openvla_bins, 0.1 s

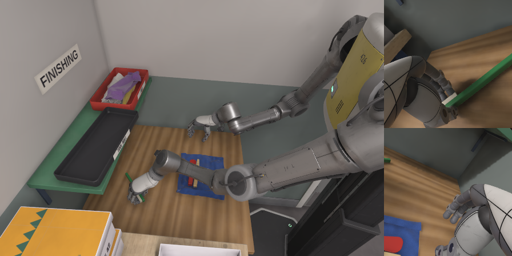R 27 46 1106, -19 75 64, -89 -40 20, 49, tips 13 18 134, 25 84 135, 6 84 135, -12 85 132. L -227 293 954, -14 73 66, 87 -23 44, 17, tips 16 -36 133, 25 -70 135, 6 -68 135, -12 -66 131. Base. Camera 885, 4 -75 -66

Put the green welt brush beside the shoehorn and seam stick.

128 128 128 128 128 128 122 128 128 128 128 128 128 128 128 128 128 128 128 129 126 127 128 128 128 5 128 128 128 128 128 128 128 128 128 128 128 128 128 128 128
